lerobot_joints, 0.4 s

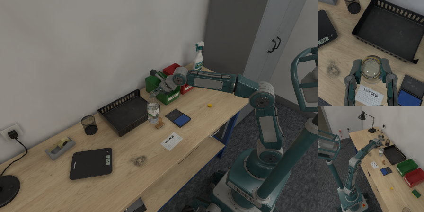R joints -26 18 74 0 43 0, 604 287 321, 63 30 -72, 44 -90 0, 26. Base. Camera 10 858 996, 51 -53 -68, -72 -69 0
{"j1.pos": -26.1, "j2.pos": 18.2, "j3.pos": 74.0, "j4.pos": -0.2, "j5.pos": 43.5, "j6.pos": 0.2, "grip.pos": 37, "forward.pos": 0.0, "left.pos": 0.0, "turn_left.pos": 0.0}

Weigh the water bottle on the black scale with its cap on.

{"j1.pos": -27.4, "j2.pos": 19.2, "j3.pos": 72.1, "j4.pos": 0.1, "j5.pos": 43.9, "j6.pos": -0.1, "grip.pos": 1, "forward.pos": 0.0, "left.pos": 0.0, "turn_left.pos": 0.0}
